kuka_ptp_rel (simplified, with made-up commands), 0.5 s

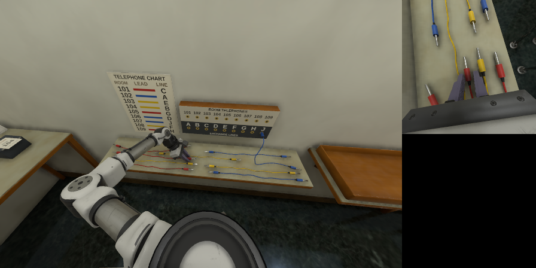R joints -76 80 105 93 -109 -67 79, 698 137 18, 1 -50 -87, -100 -1 -1, 21. Torso joints 655. Base. Camera 250 8 689, 70 7 -71, 10 -99 0

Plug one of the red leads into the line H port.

PTP_REL {A1 -0.03, A2 0.02, A3 -0.01, A4 0.05, A5 0.00, A6 0.01, A7 -0.01}
GRIP(0.0)
